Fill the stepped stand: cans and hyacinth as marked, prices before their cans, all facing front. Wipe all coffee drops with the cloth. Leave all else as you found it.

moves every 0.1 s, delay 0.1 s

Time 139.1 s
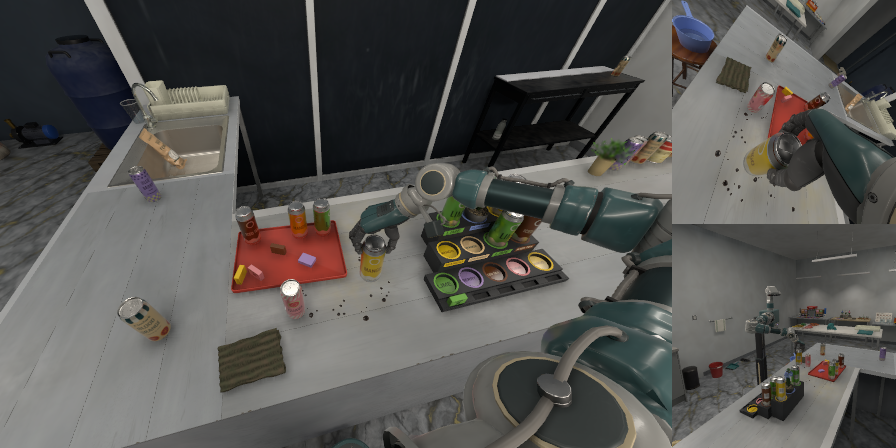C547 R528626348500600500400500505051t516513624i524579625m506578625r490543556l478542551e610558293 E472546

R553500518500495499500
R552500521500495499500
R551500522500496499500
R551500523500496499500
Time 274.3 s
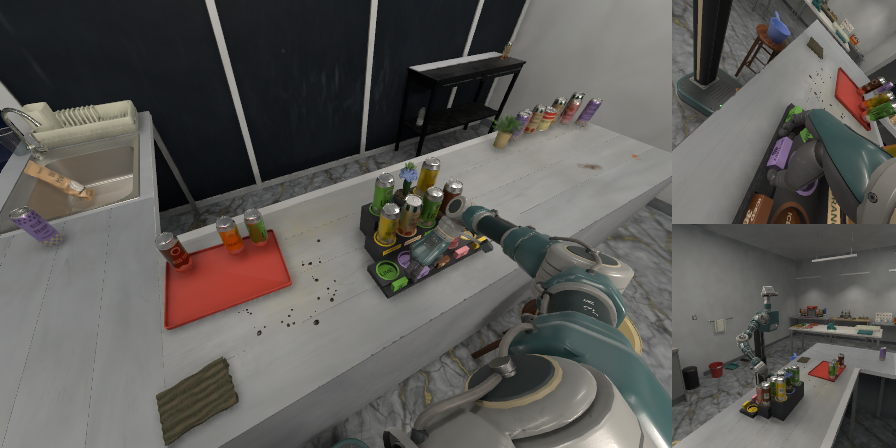C547 R565671360499600501414500449055t515511624i524581625m506582626r490540562l479539556e595590302 E472546

R507473496500503500500t500496500i500505500m500504500r500501503l500500502e513480496
R513465494500508500500t500494500i500507500m500506500r500500502
R519460492500513500500r500500502l500500502
R522457490500515500500i500503500
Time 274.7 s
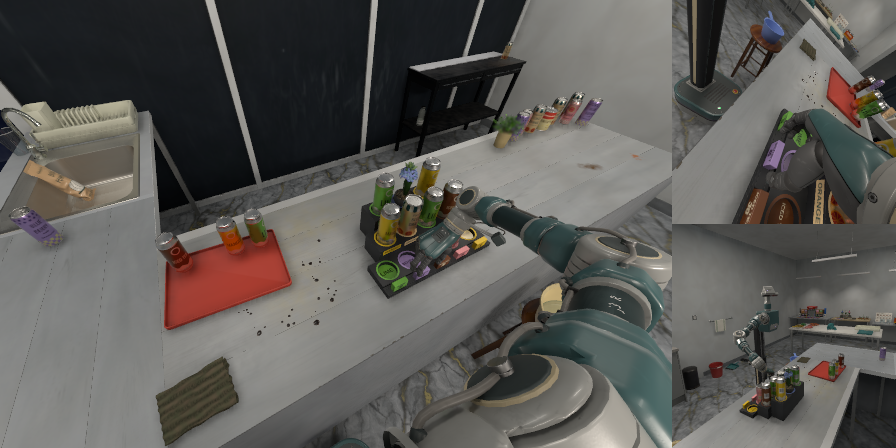C547 R570659359500600501410500457068t515506624i524589625m506589625r490540565l478539558e603578298 E472546

R524456490499515500500l501500501
R524455491499515500500
R522459491500514500500
R519464491500511500500
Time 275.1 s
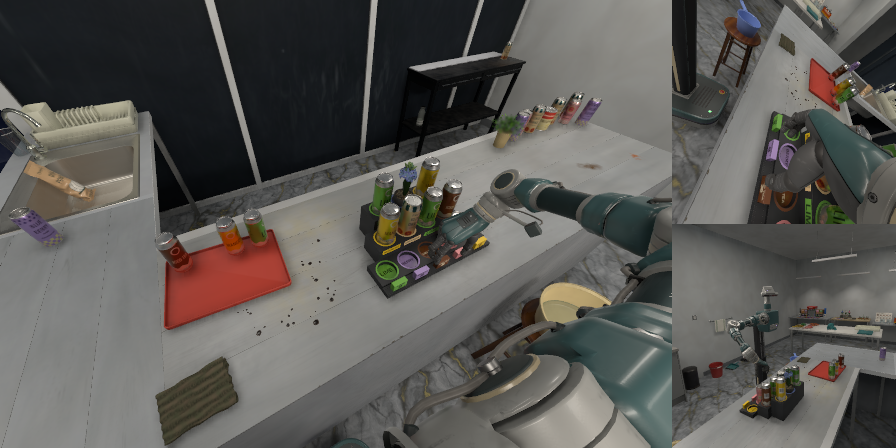C547 R580641356500600500403500478070t515504624i524589625m506589625r490540566l479539559e609555293 E472546

R515470492500507500500
R512477494
R508486496
R503494498
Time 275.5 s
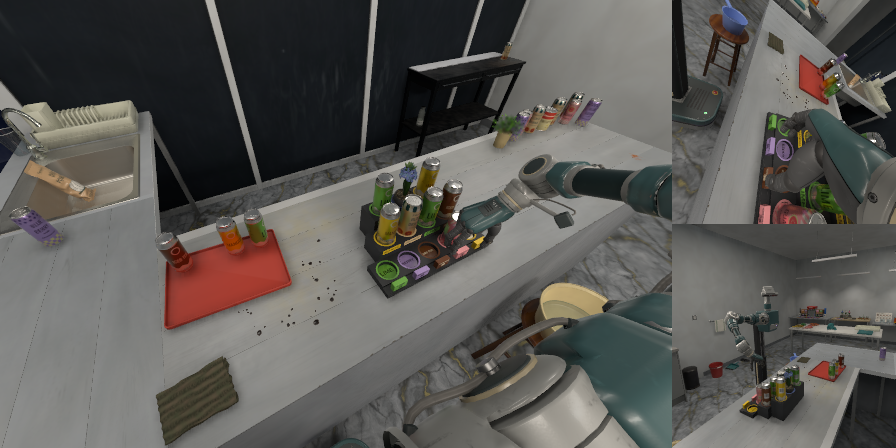C547 R586632354500600500401500484070t515504624i524589625m506589625r490540566l479539559e609543291 E472546

R500498498
hold
hold
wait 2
B495502499
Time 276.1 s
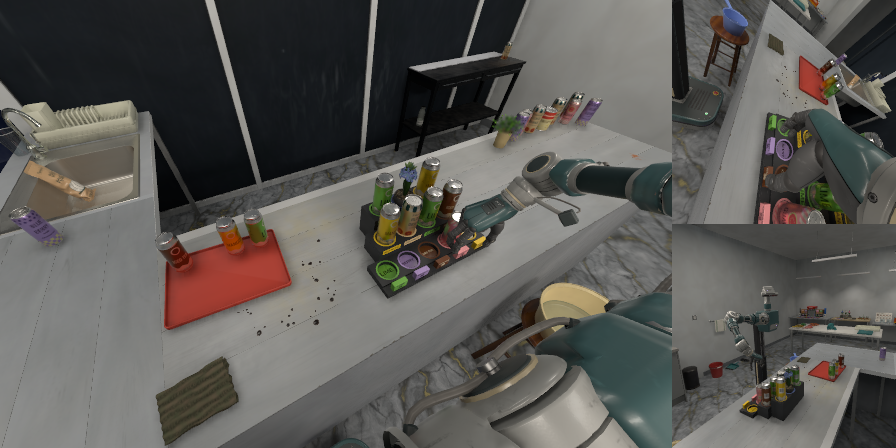C547 R586631354500600500401500484070t515504624i524589625m506589625r490540566l479539559e609543291 E472546

B486505499
B475508498
B465511496
B456515494
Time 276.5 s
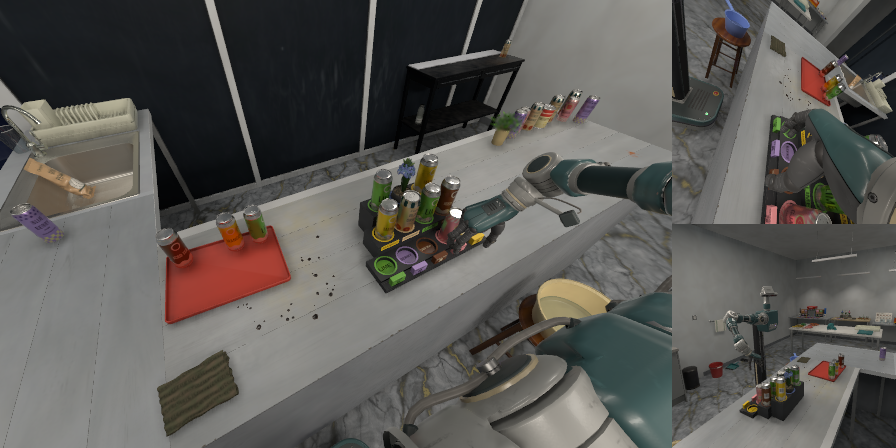C547 R586631352500600499401500484070t515504624i524589625m506589625r490540566l479539559e610542289 E472546

B449518494
B444519494
B440520494
B438521493
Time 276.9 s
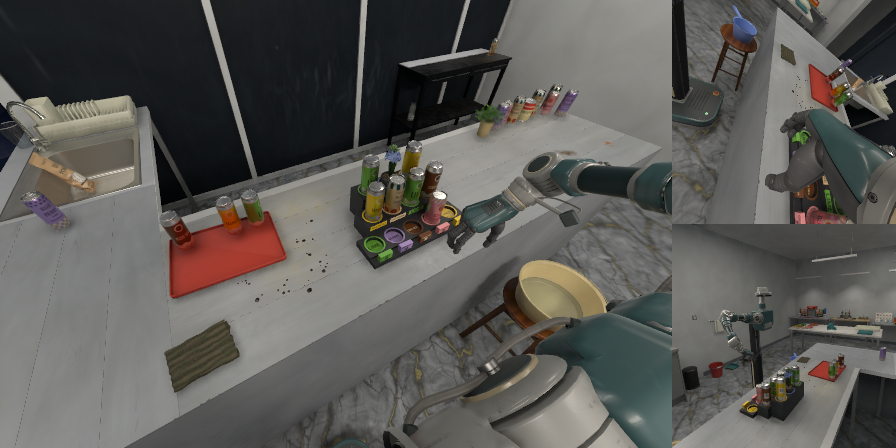C547 R586631353500600500401500484070t515504624i524589625m506589625r490540566l479539559e609542290 E472546

B437522493
B439521493
B442520494
B447518494
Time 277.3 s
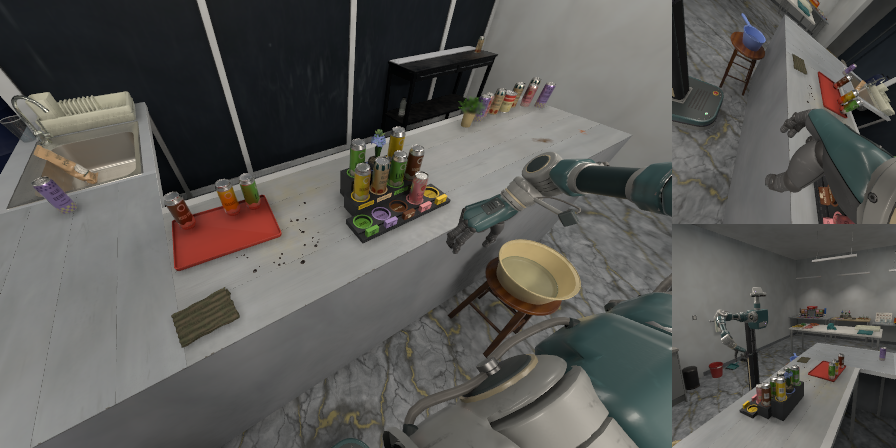C547 R586631354500600500401500484070t515504624i524589625m506589625r490540566l479539559e608543294 E472546

B453516495
B461513496
B470510497
B480507498
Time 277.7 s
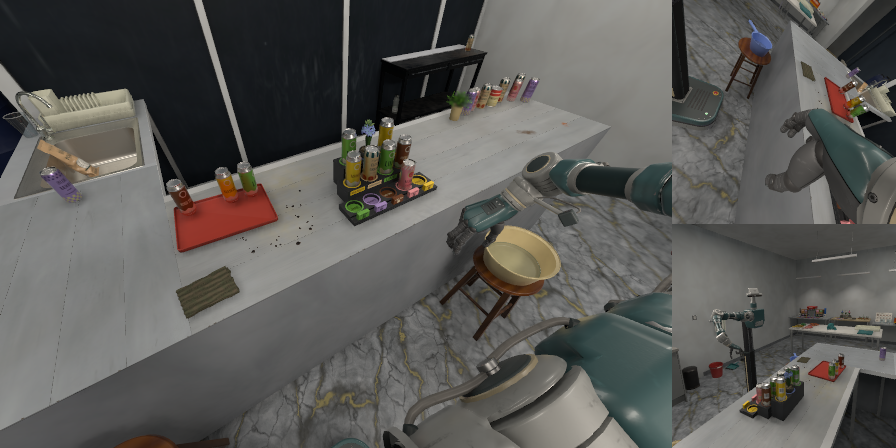C547 R586631354500600500401500484070t515504624i524589625m506589625r490540566l479539559e608543294 E472546

B490504499
B495503500
B494507499
B487514497
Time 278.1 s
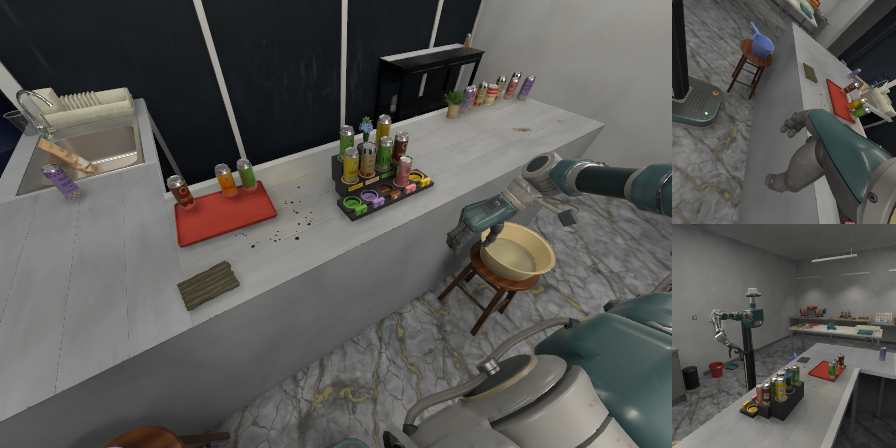C547 R586632354500600500401500484070t515504624i524589625m506589625r490540566l479539559e609543290 E472546

B479523496
B471530495
B466536494
B461540493
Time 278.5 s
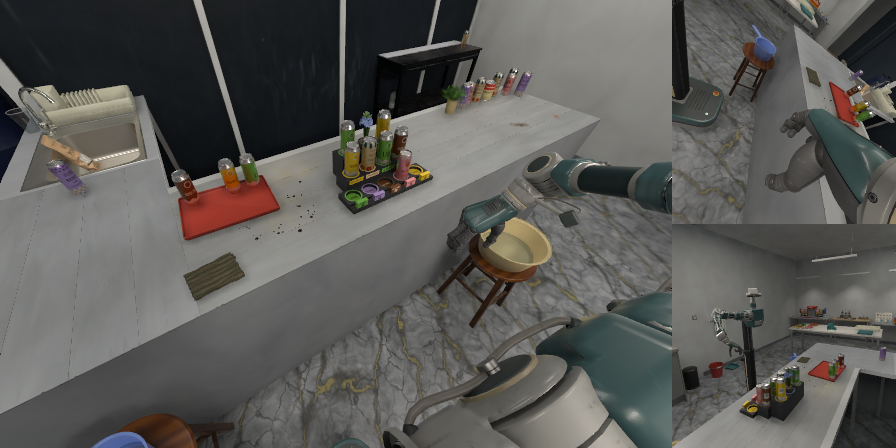C547 R585631353500600500401500484070t515504624i524589625m506589625r490540566l479539559e609542289 E472546

B458545492
B454548492
B452551492
B450552492
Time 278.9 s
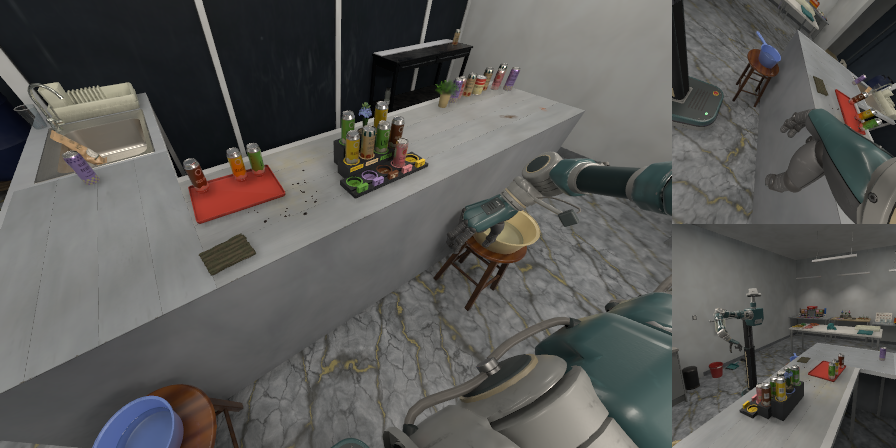C547 R585631353500600500401500484070t515504624i524589625m506589625r490540566l479539559e609542290 E472546

B450554491
B450554491
B452552491
B454549492
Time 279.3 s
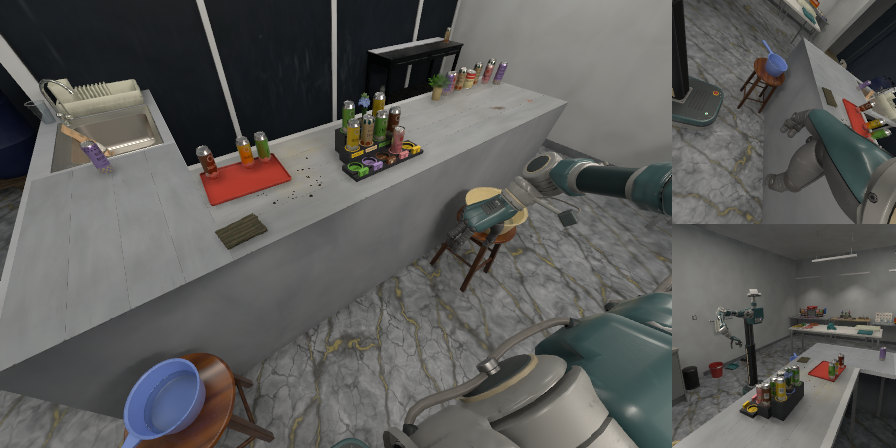C547 R586631354500600500401500484070t515504624i524589625m506589625r490540566l479539559e609543291 E472546

B456546492
B460542493
B465537494
B470532495
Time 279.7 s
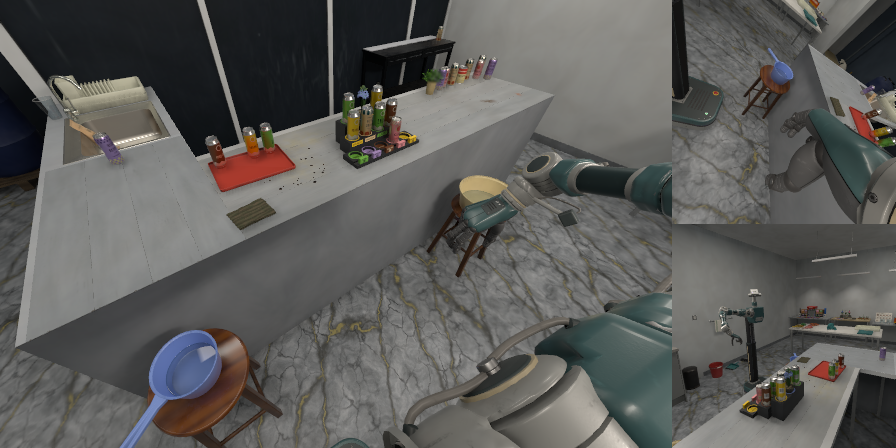C547 R586631354500600500401500484070t515504624i524589625m506589625r490540566l479539559e609543292 E472546

B476526496
B482519497
B490511498
B496505499
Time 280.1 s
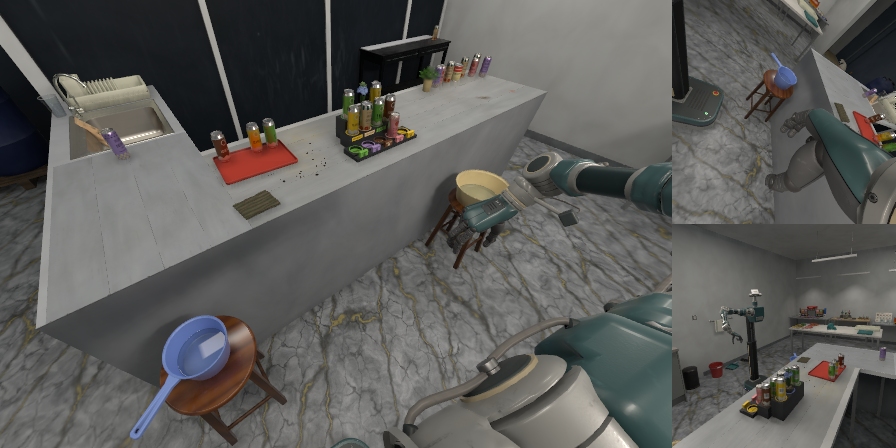C547 R586631354500600500401500484070t515504624i524589625m506589625r490540566l479539559e610543292 E472546

B500504499
B500508499
B500515499
B500523499
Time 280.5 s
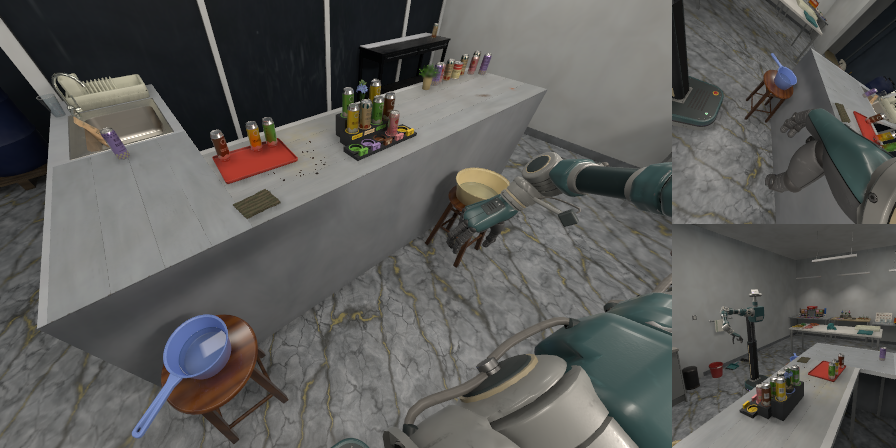C547 R585632353500600499401500484070t515504624i524589625m506589625r490540566l479539559e608543289 E472546

B500530498
B500536497
B500541497
B501546496
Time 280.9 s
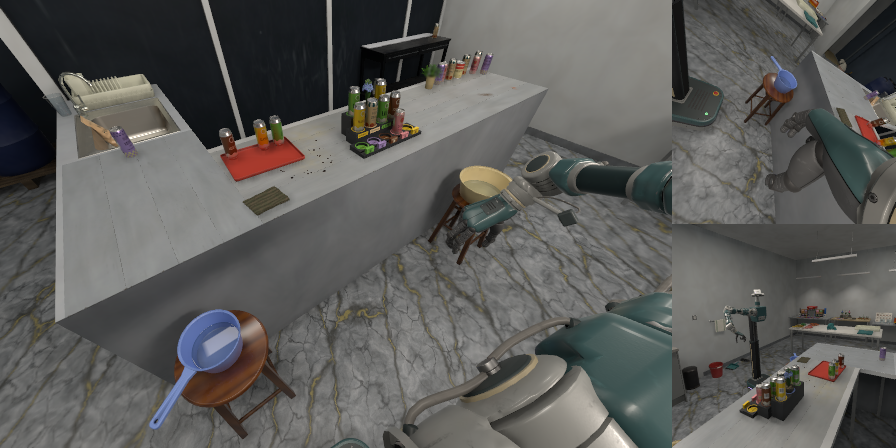C547 R585631353500600500401500484070t515504624i524589625m506589625r490540566l479539559e609542290 E472546

B501551496
B501555495
B501560496
B501564495
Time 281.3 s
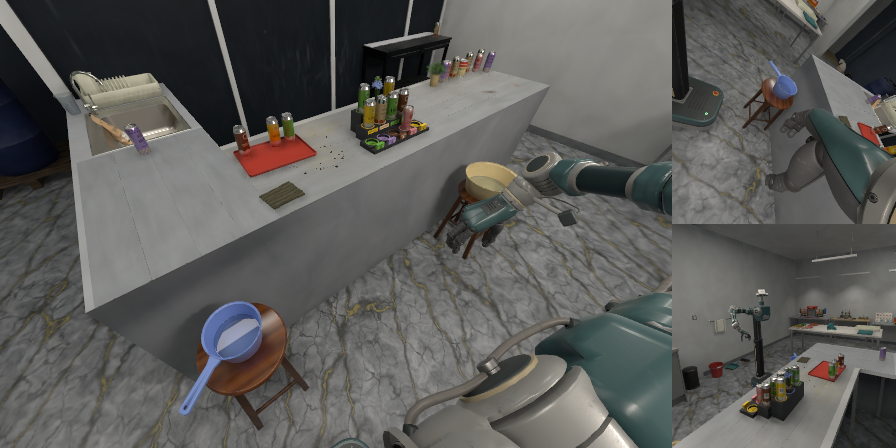C547 R585631353500600500401500484070t515504624i524589625m506589625r490540566l479539559e609543290 E472546

B501568495
B501570494
B501573494
B501575494
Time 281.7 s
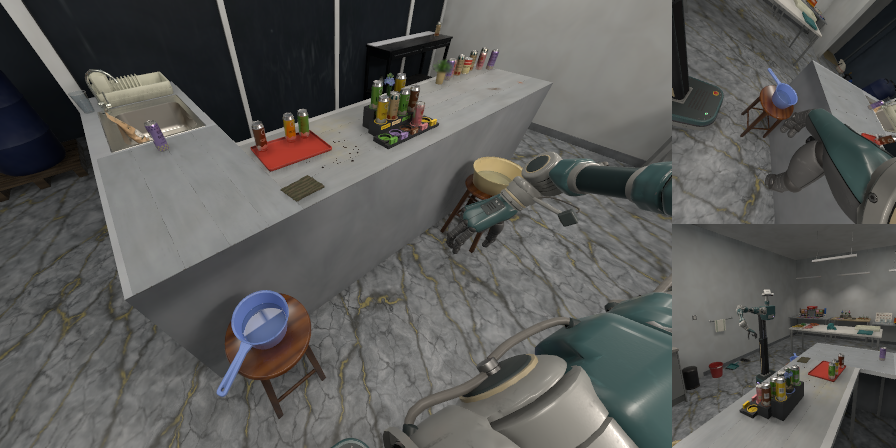C547 R585631354500600500401500484070t515504624i524589625m506589625r490540566l479539559e609543290 E472546

B501577494
B501578494
B502578494
B502578494
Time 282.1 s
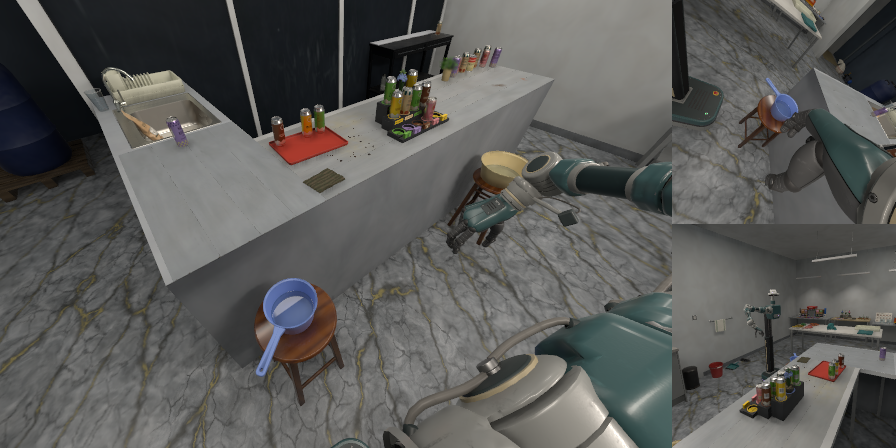C547 R586631354500600500401500484070t515504624i524589625m506589625r490540566l479539559e612543293 E472546

B502577494
B501576494
B501575494
B501573494
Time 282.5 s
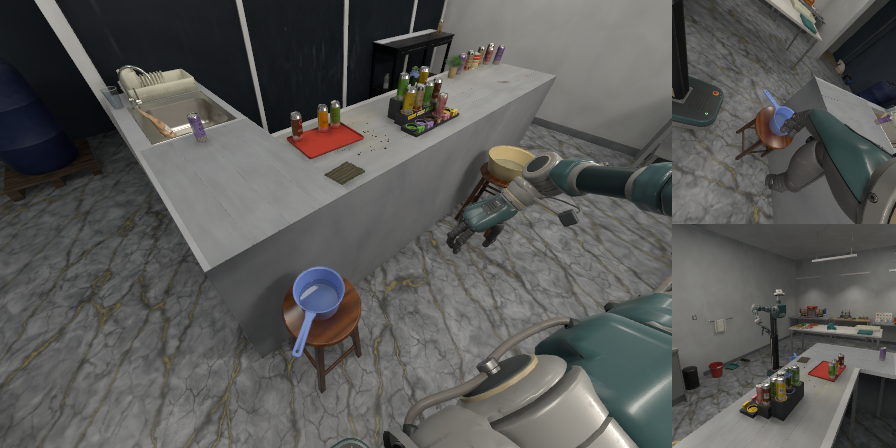C547 R586631354500600500401500484070t515504624i524589625m506589625r490540566l479539559e613543293 E472546

B501570494
B501566495
B501563495
B501559496
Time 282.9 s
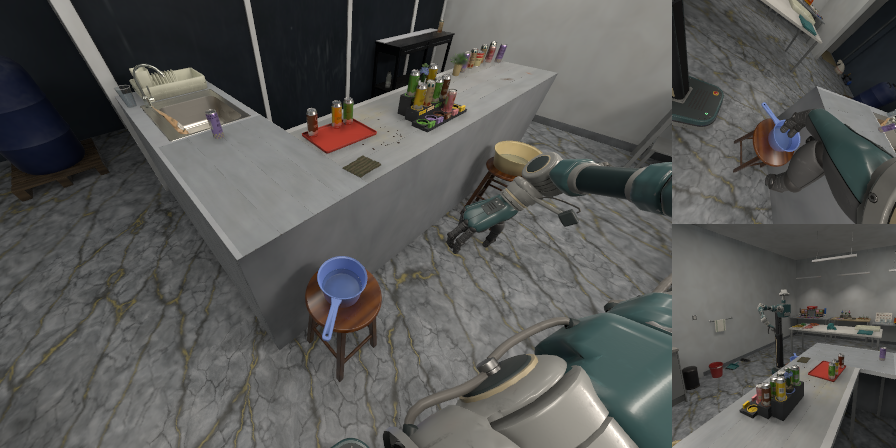C547 R586631354500600500401500484070t515504624i524589625m506589625r490540566l479539559e610543291 E472546

B501554496
B501549496
B500544496
B500539497
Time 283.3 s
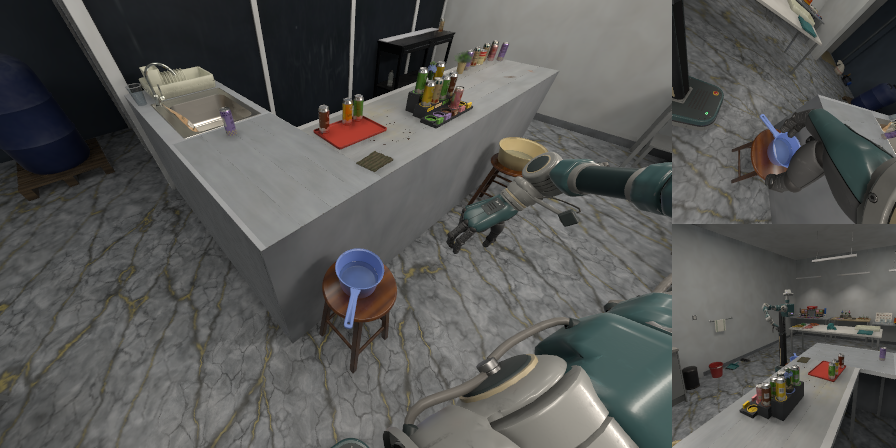C547 R586631354500600500401500484070t515504624i524589625m506589625r490540566l479539559e612543292 E472546

B500532498
B501526498
B500520498
B500514499
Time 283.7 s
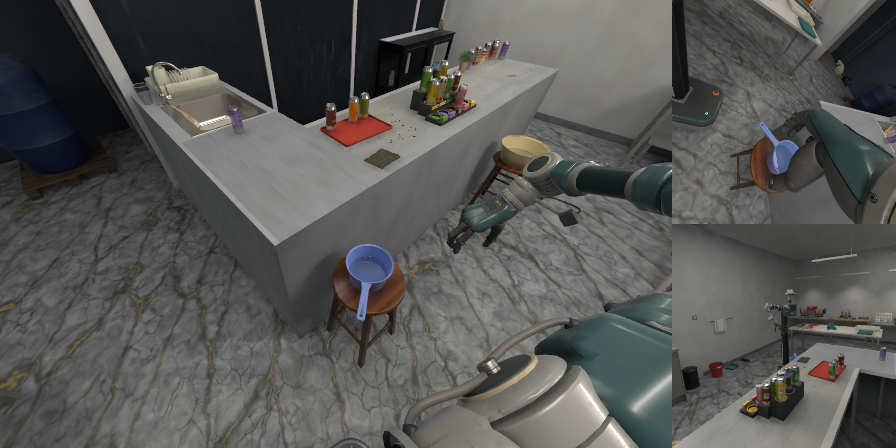C547 R586631354500600500401500484070t515504624i524589625m506589625r490540566l479539559e610543291 E472546

B500508500
hold
hold
hold
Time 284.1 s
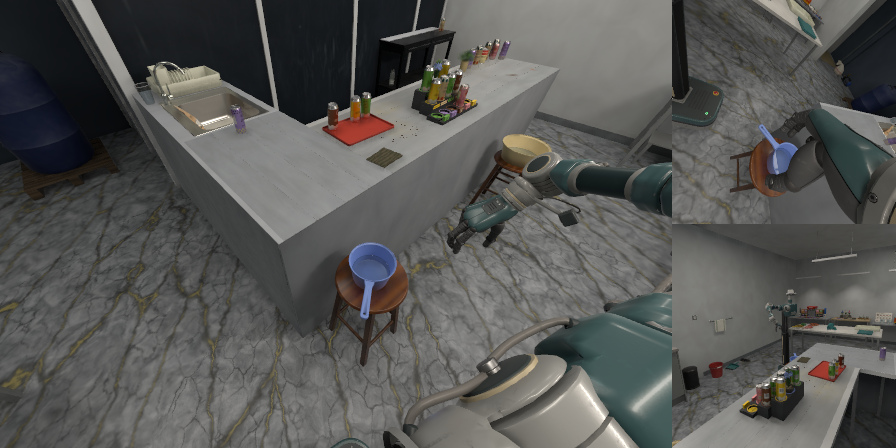C547 R586631354500600500401500484070t515504624i524589625m506589625r490540566l479539559e609543291 E472546

hold
hold
hold
B501500500
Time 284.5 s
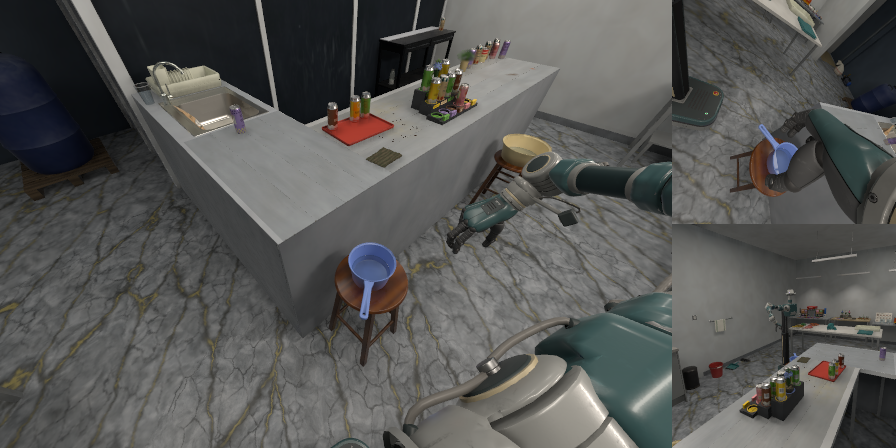C547 R586631354500600500401500484070t515504624i524589625m506589625r490540566l479539559e609543291 E472546

B503501500
B507502500
B510503500
B512503500
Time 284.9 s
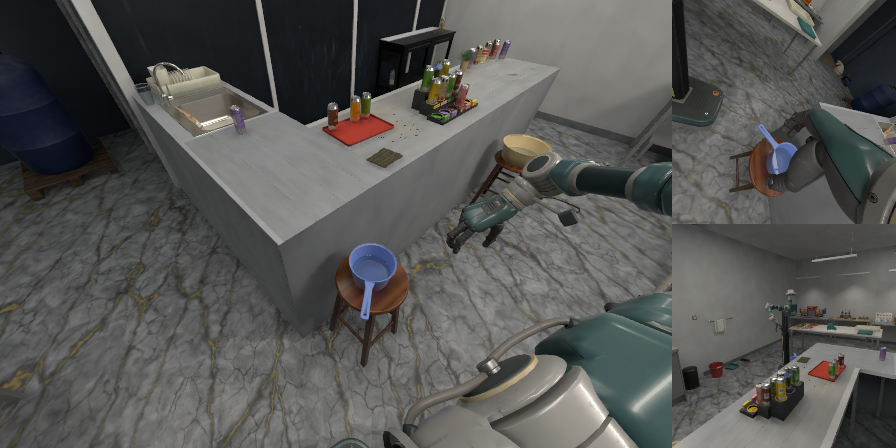C547 R585631354500600500401500484070t515504624i524589625m506589625r490540566l479539559e609543291 E472546

B514503500
B517504501
B520505501
B522506500
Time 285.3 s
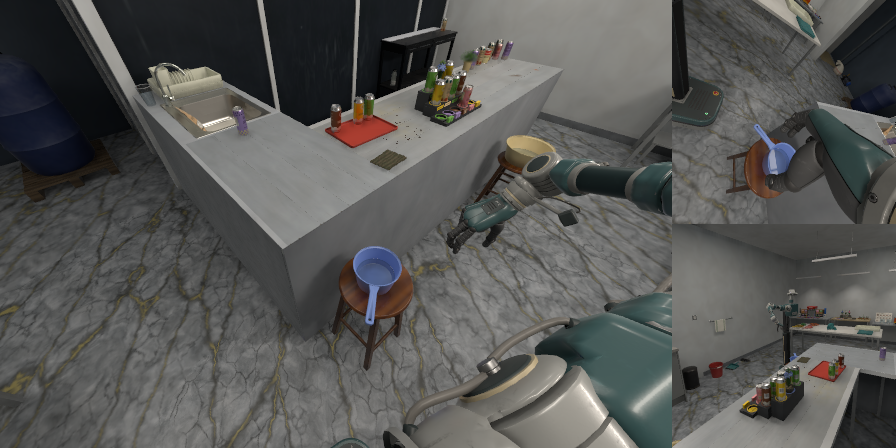C547 R586631354500600500401500484070t515504624i524589625m506589625r490540566l479539559e610543290 E472546

B524506500
B527506500
B529507501
B532508500
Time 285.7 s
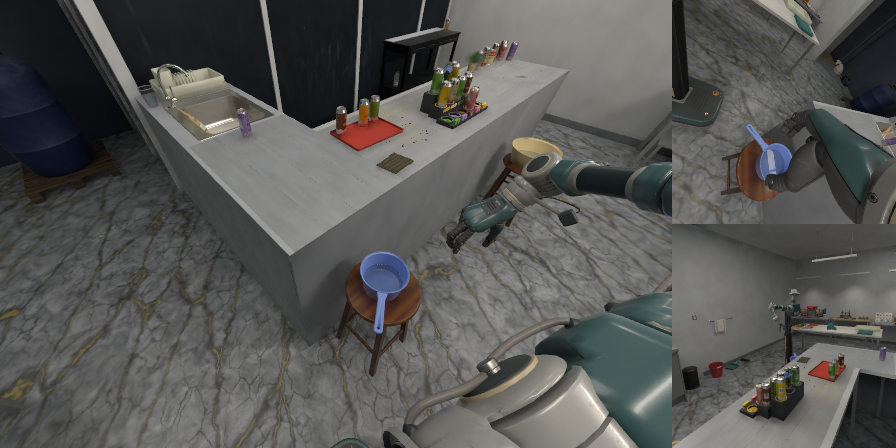C547 R586631354500600500401500484070t515504624i524589625m506589625r490540566l479539559e609543291 E472546

B534509501
B537509500
B538509501
B541510500
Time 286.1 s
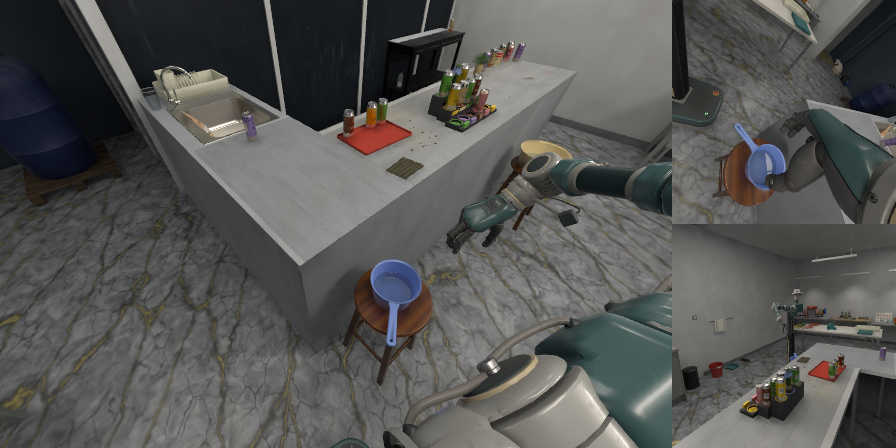C547 R586631354500600500401500484070t515504624i524589625m506589625r490540566l479539559e609543291 E472546

B543511501
B545511501
B546511501
B548512501
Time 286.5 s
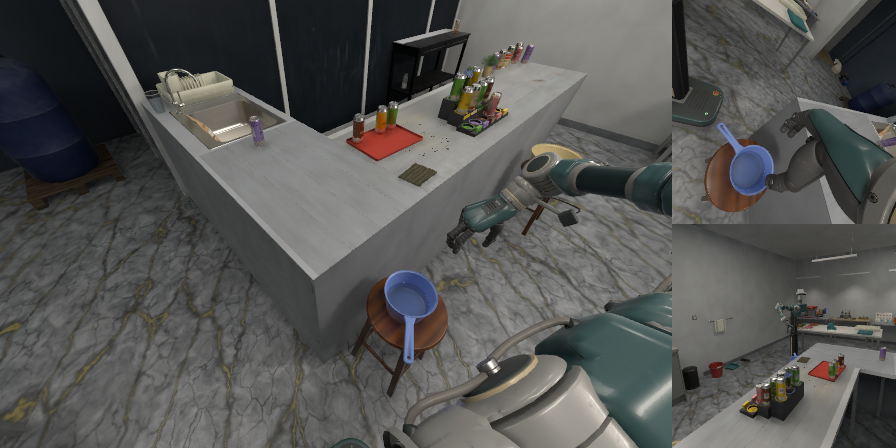C547 R586631354500600500401500484070t515504624i524589625m506589625r490540566l479539559e609543291 E472546

B550513500
B552513501
B554513501
B555513501
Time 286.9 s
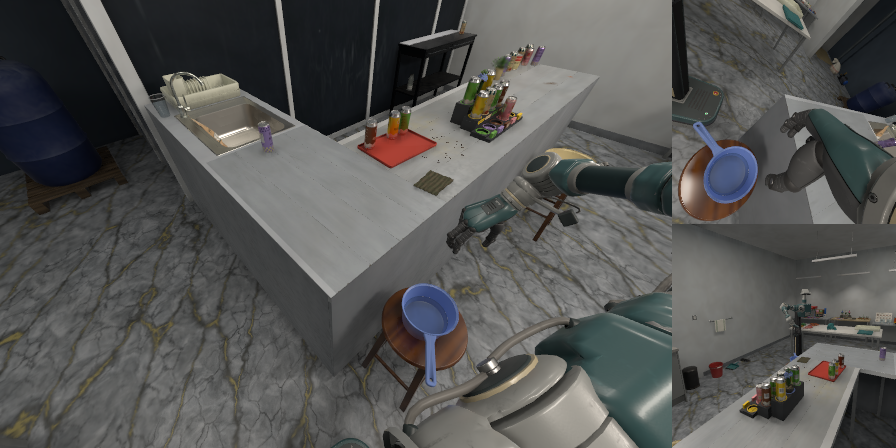C547 R586631354500600500401500484070t515504624i524589625m506589625r490540566l479539559e611543289 E472546

B557514500
B558514500
B559515501
B560515501
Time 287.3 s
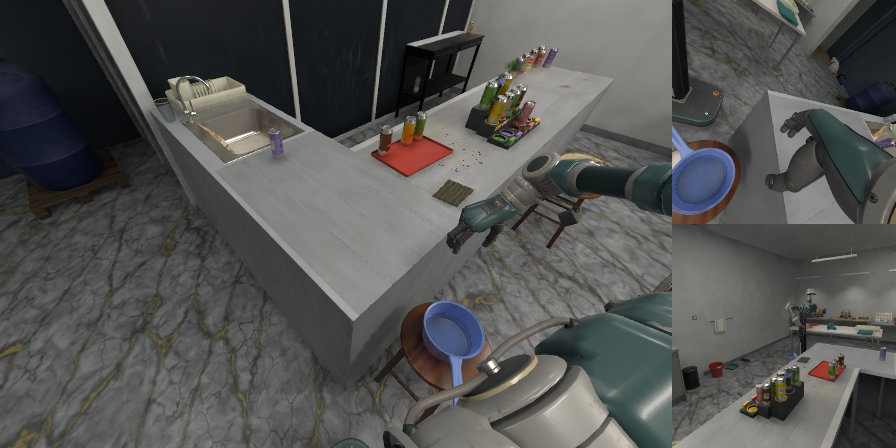C547 R586631354500600500401500484070t515504624i524589625m506589625r490540566l479539559e611543288 E472546

B561515501
B562515501
B563516501
B564516501
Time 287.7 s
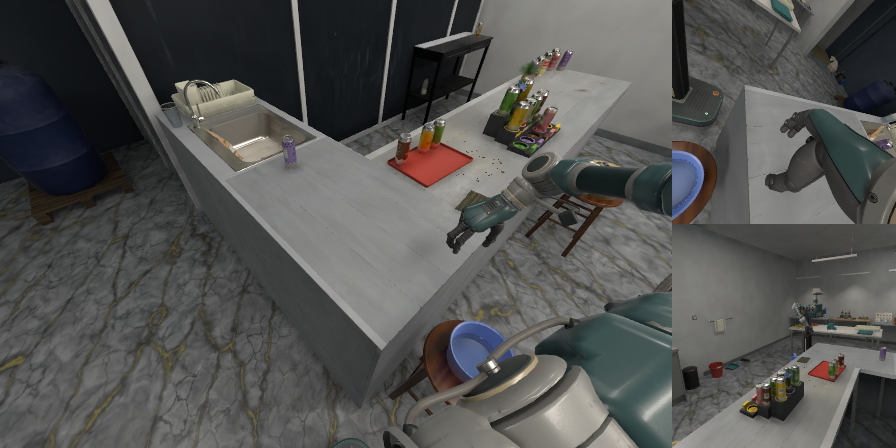C547 R586631354500600500401500484070t515504624i524589625m506589625r490540566l479539559e611543288 E472546

B564516501
B564516501
B565516501
B566516501
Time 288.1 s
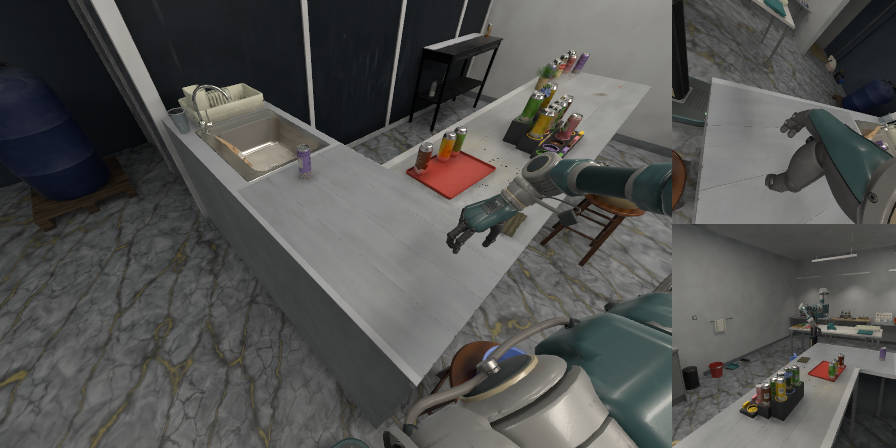C547 R586631354500600500401500484070t515504624i524589625m506589625r490540566l479539559e609543291 E472546

B566516501
B565516501
B565516501
B565516501
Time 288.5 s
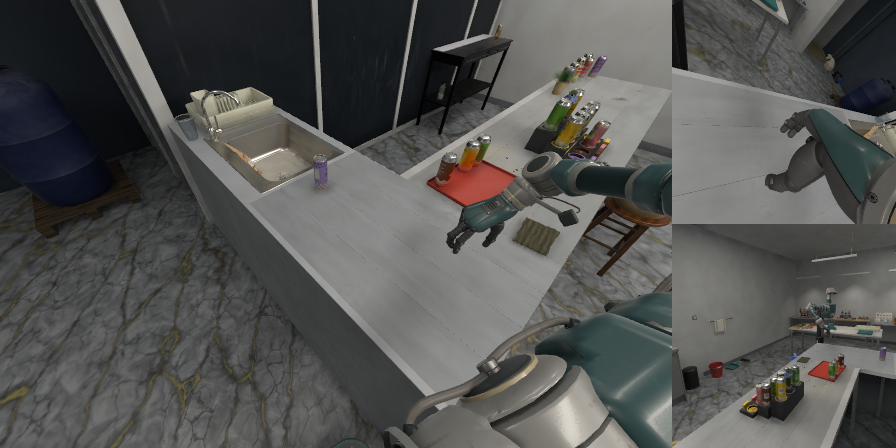C547 R586631354500600500401500484070t515504624i524589625m506589625r490540566l479539559e609543290 E472546

B565516500
B565516501
B565516501
B564516501
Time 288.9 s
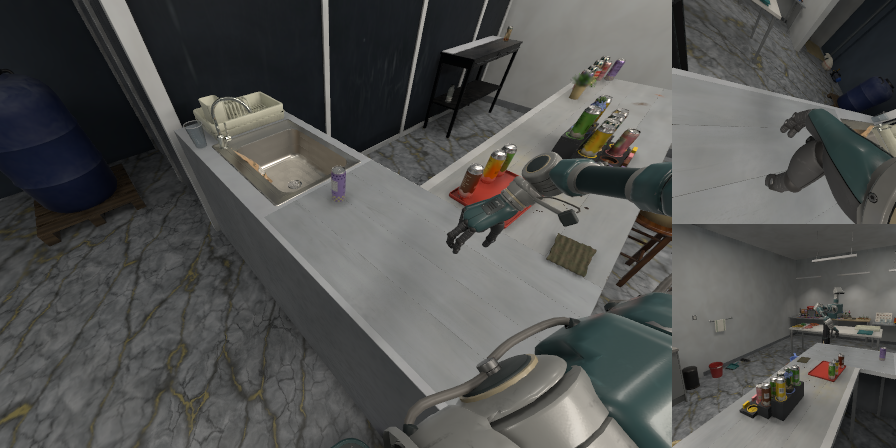C547 R586631354500600500401500484070t515504624i524589625m506589625r490540566l479539559e609543291 E472546

B563516500
B562515501
B561515501
B560515501
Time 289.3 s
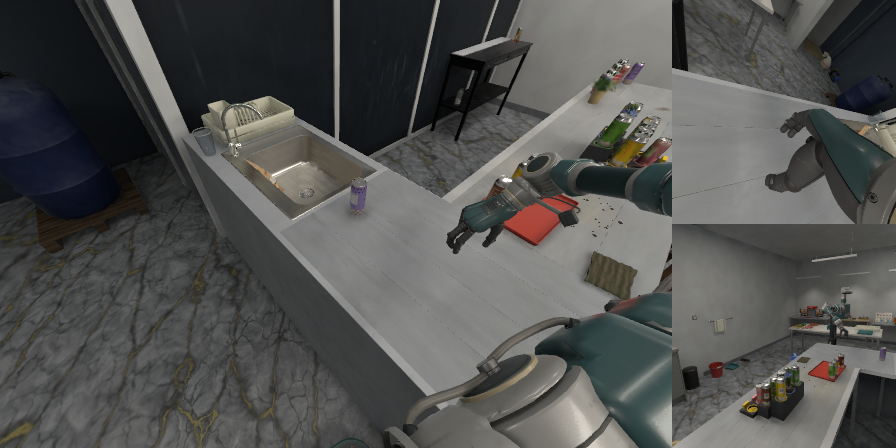C547 R586631354500600500401500484070t515504624i524589625m506589625r490540566l479539559e612543288 E472546

B559515501
B558514501
B557514501
B555514500
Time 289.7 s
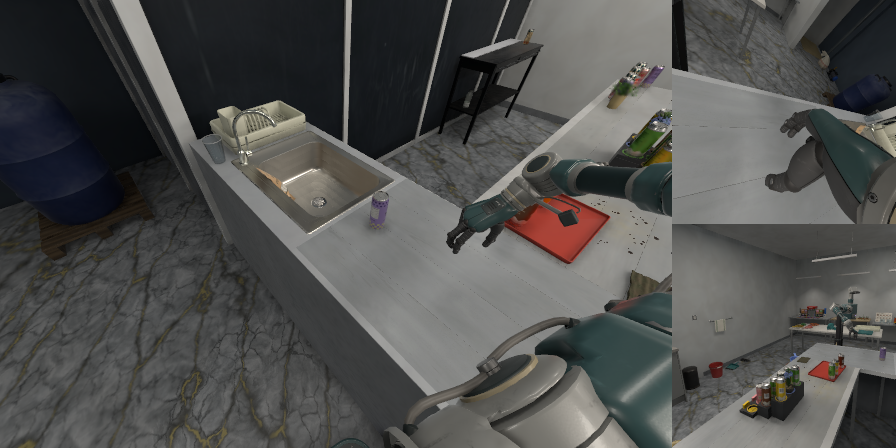C547 R586631354500600500401500484070t515504624i524589625m506589625r490540566l479539559e609543290 E472546

B554513501
B552513501
B551512501
B548512500
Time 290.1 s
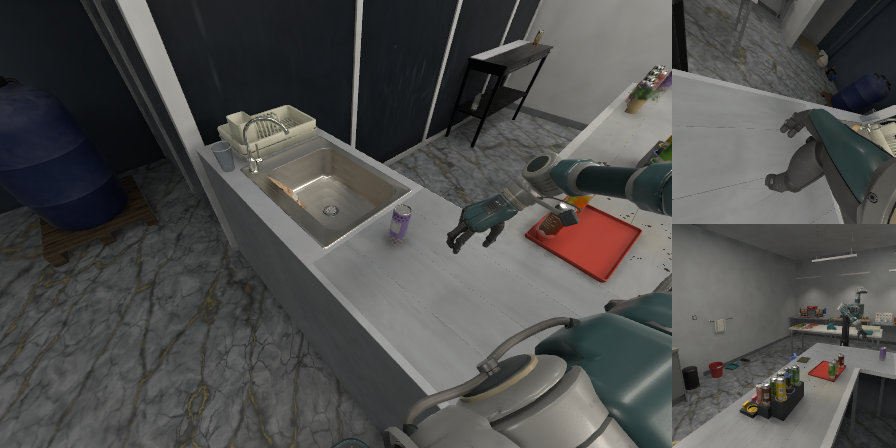C547 R586631354500600500401500484070t515504624i524589625m506589625r490540566l479539559e611543288 E472546

B547511500
B545511501
B543511501
B541511501
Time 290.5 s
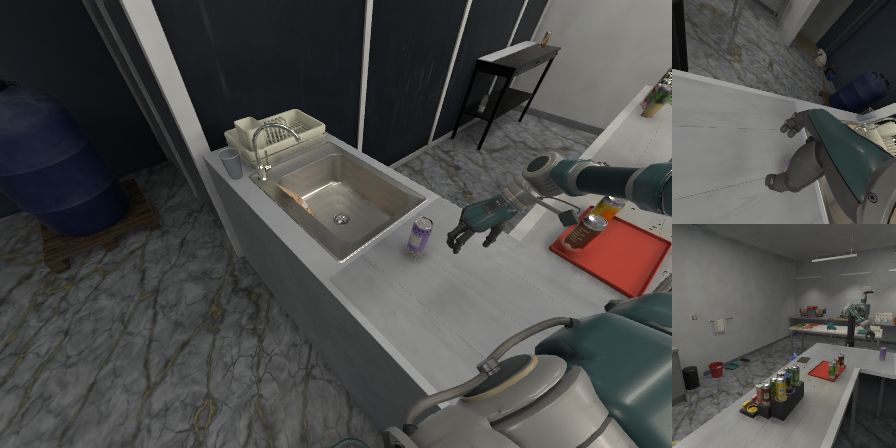C547 R586631354500600500401500484070t515504624i524589625m506589625r490540566l479539559e611543289 E472546

B539510500
B537509500
B534508500
B532508501
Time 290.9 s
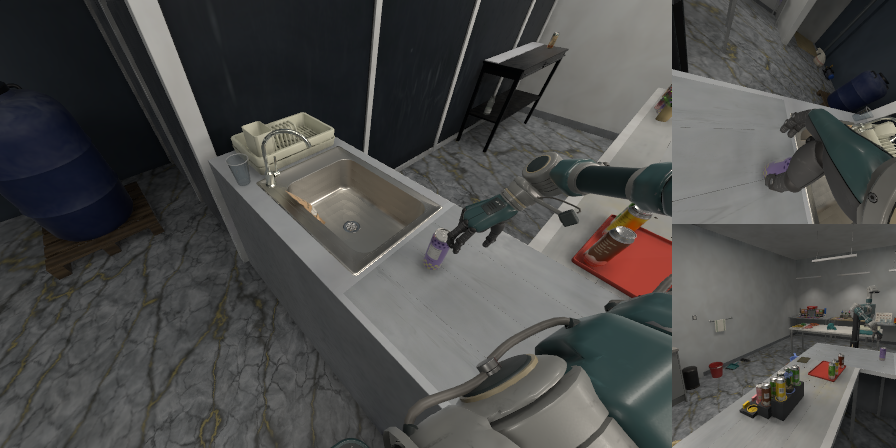C547 R586631354500600500401500484070t515504624i524589625m506589625r490540566l479539559e609543290 E472546

B529507501
B527507501
B525506500
B523506500
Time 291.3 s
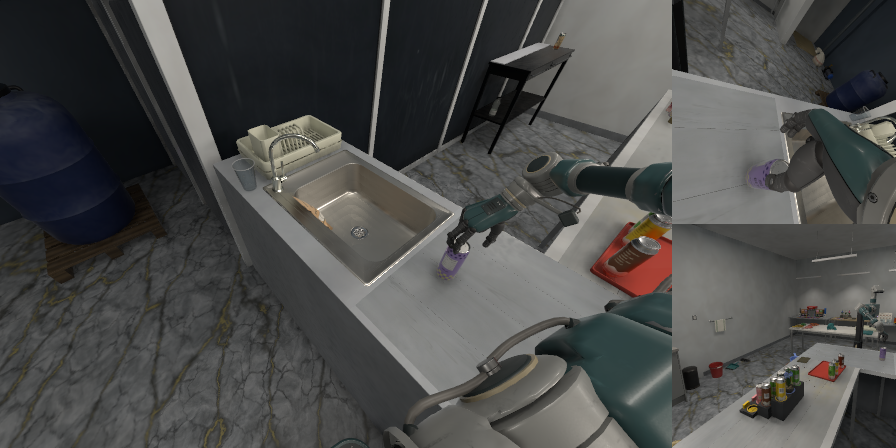C547 R586631354500600500401500484070t515504624i524589625m506589625r490540566l479539559e609543290 E472546

B520505500
B517504500
B514503500
B512503500
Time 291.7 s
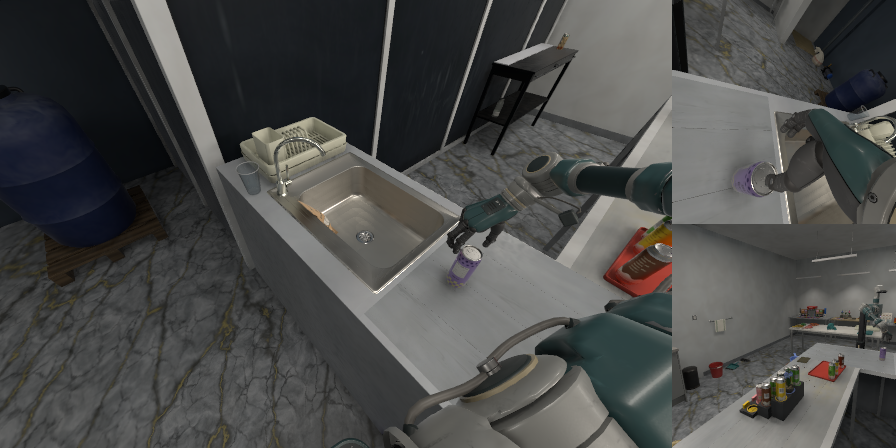C547 R586631353500600500401500484070t515504624i524589625m506589625r490540566l479539559e609543290 E472546

B509502500
B507502500
hold
hold
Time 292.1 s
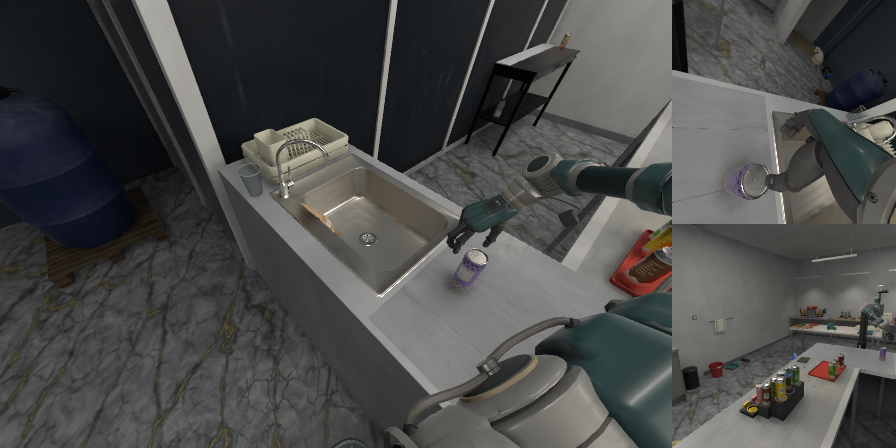C547 R586631354500600500401500484070t515504624i524589625m506589625r490540566l479539559e610543290 E472546

hold
hold
hold
hold
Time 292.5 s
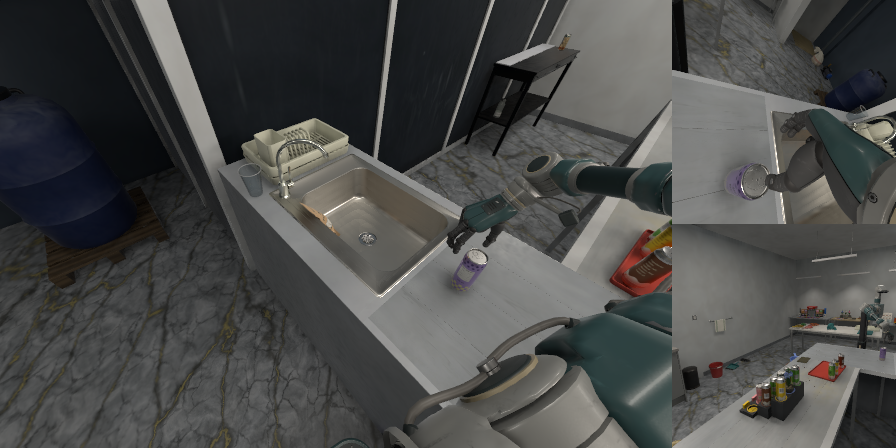C547 R586631354500600500401500484070t515504624i524589625m506589625r490540566l479539559e609543291 E472546

E496500
E476501
E445502
E413503
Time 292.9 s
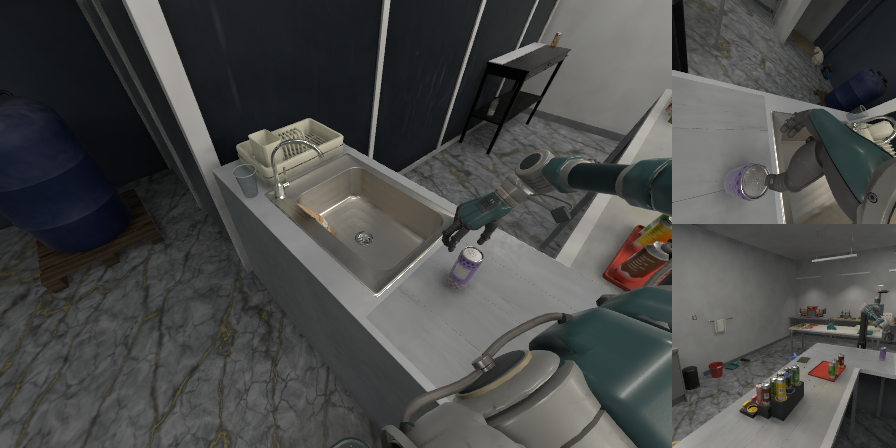C547 R576631360500600500403500476070t515504624i524589625m506589625r490540566l479539559e604543298 E468546

E394504
E397504
E421503
hold
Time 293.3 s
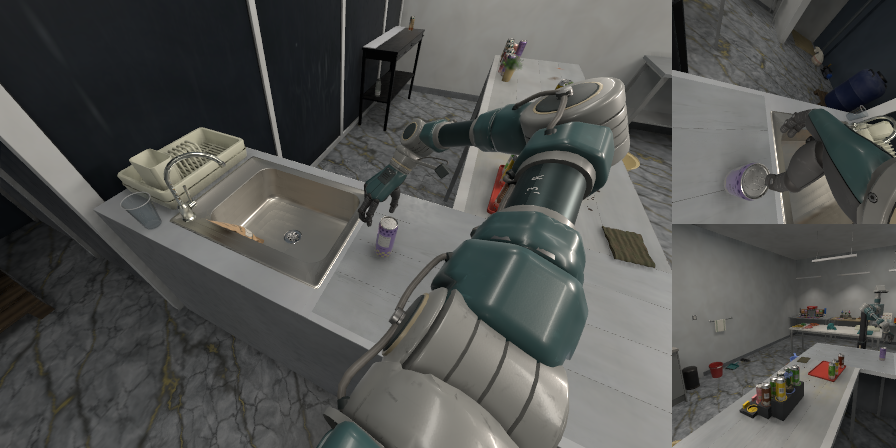C548 R517631378500600500420500439070t515504624i524589625m506589625r490540566l479539559e568543333 E444547

hold
hold
hold
hold
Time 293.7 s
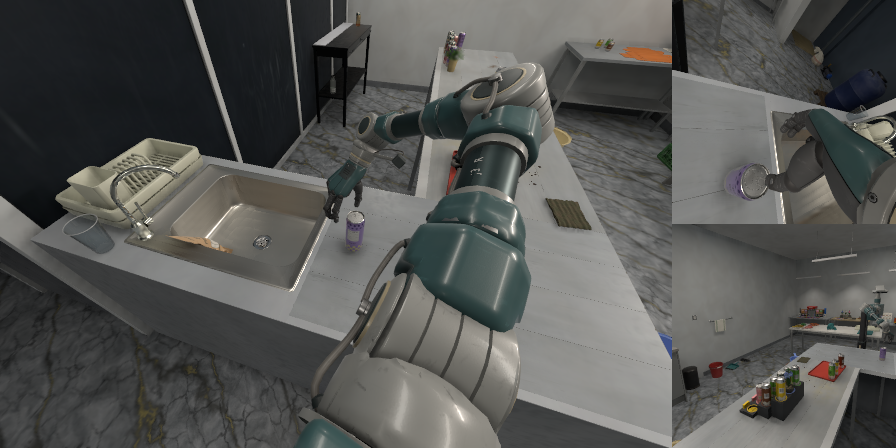C548 R506631379500600500425500434070t515504624i524589625m506589625r490540566l479539559e560542338 E440547

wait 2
R507504502500502500500
R514509506500504500500
R519512509500504500500
R519512509501503501500
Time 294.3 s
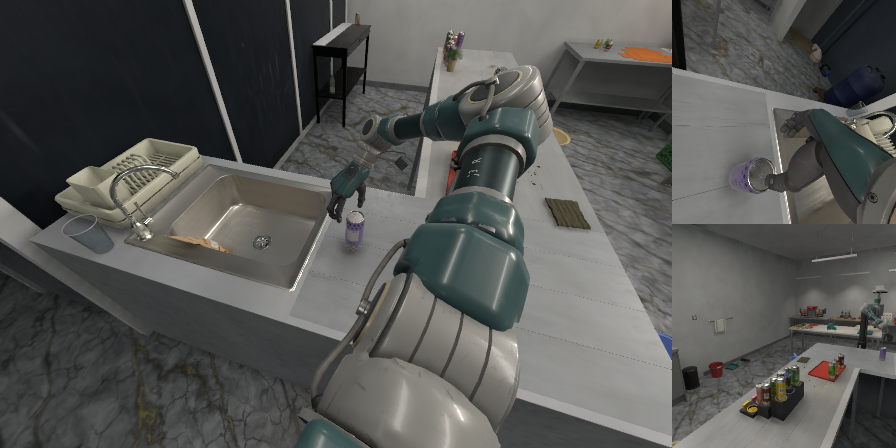C548 R511634381500600500422500437070t515504624i524589625m506589625r490540566l479539559e560544338 E440547

R516511507
R512508505500501500500
R507504502
hold
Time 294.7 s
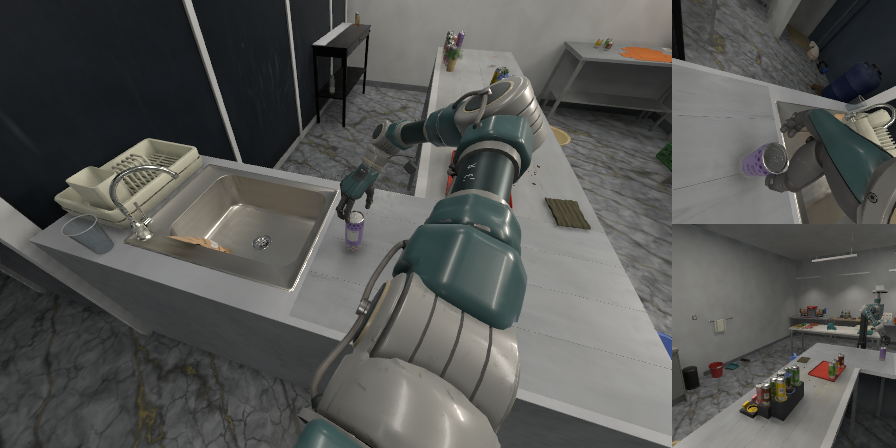C548 R516638384500600500421500438070t515504624i524589625m506589625r490540566l479539559e560547338 E440547

hold
hold
R500506501
R499514504
R499523503
